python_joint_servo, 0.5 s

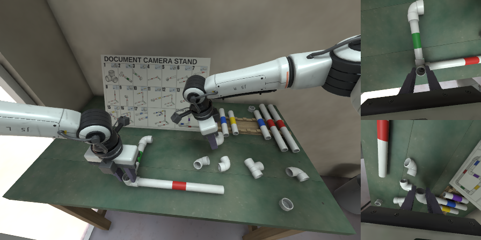R joints 101 25 -115 94 -88 87 -20, 468 -199 85, -2 -34 -94, 100 -7 1, 32. L joints 107 30 -125 113 -86 60 63, 396 128 53, 1 -1 -100, -26 -96 0, 32. Torso joints 383. Base. Head -10 44. Camera 151 -14 536, 71 -13 -69, -17 -98 0
right.servo_j([1.761, 0.445, -2.015, 1.643, -1.543, 1.523, -0.346])
right.gripper.move(0.032)
left.servo_j([1.873, 0.518, -2.184, 1.978, -1.504, 1.044, 1.096])
left.gripper.move(0.032)
torso.move(0.383)
base.move(0.000, 0.000, 0.000)
head.move(-0.174, 0.767)

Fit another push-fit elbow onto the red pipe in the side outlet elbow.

right.servo_j([1.776, 0.582, -2.046, 2.053, -1.577, 1.520, 0.014])
right.gripper.move(0.000)
left.servo_j([1.872, 0.522, -2.185, 1.981, -1.509, 1.038, 1.097])
left.gripper.move(0.000)
torso.move(0.385)
